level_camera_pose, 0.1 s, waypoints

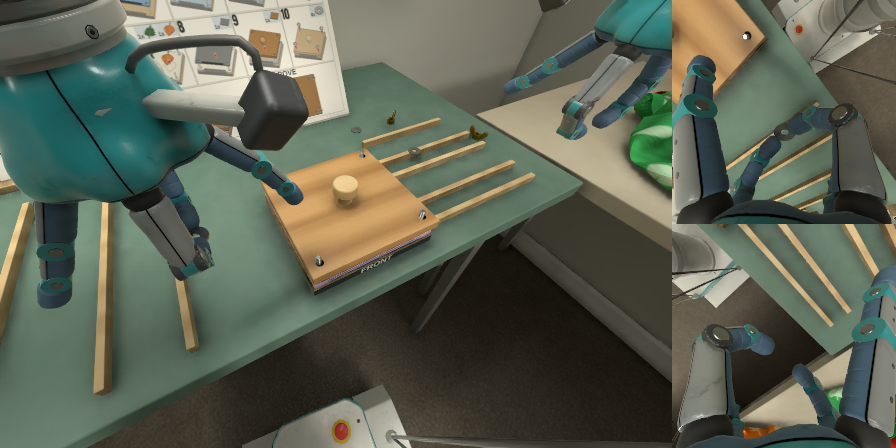R 248 146 243, 0 100 0, 88 0 47, 28, tips 0 -21 111, 92 0 112, 0 21 111, -90 0 114. L -104 161 121, 4 100 2, 52 0 -85, 15, tips 0 15 111, 80 0 120, 0 -13 111, -87 0 116. Base. Head -20 50. Camera 1075, 0 77 64, 100 0 0
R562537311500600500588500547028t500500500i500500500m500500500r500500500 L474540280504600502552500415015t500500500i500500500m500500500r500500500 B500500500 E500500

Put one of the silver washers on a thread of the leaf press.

R562536310500600500588500547027t500500499i503500497r497500496 L487541284505600502551500414000t500497498m500504497
